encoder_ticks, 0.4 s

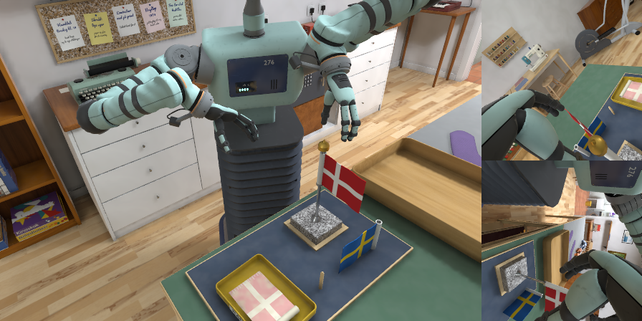R joints 58 64 -30 127 -97 71 85, 419 -89 276, 57 39 -72, -61 79 -6, 70, tips 13 -2 105, 17 81 106, 3 81 105. L joints 132 65 -101 123 -127 86 -101, 482 117 329, 8 -9 -99, -97 -25 -6, 75, tips 13 5 104, 20 -82 105, 6 -83 105. Torso joints 228. Base. Camera 1079 -129 689, -82 4 -57, 10 99 -6
2709,2777,1708,3493,948,2860,3014,70,13,-2,105,17,81,106,3,81,105,3545,2792,902,3445,606,3025,895,75,13,5,104,20,-82,105,6,-83,105,228,0,0,2048

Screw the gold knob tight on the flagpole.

2709,2777,1707,3492,948,2860,3014,70,13,-2,105,17,81,105,3,81,105,3479,2987,932,3488,518,2868,949,75,13,5,104,20,-83,105,6,-83,105,228,0,0,2048
